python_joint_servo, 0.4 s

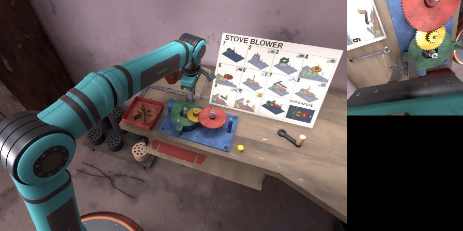R joints -2 12 93 0 75 -105, 773 21 891, 0 0 -100, -96 -28 0, 15. Camera 235 -382 1583, 45 44 -77, 63 -78 -7
arm.servo_j([-0.029, 0.209, 1.616, 0.001, 1.317, -1.831])
arm.gripper.move(0.015)

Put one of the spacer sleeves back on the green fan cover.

arm.servo_j([-0.029, 0.211, 1.631, 0.001, 1.298, -1.831])
arm.gripper.move(0.009)
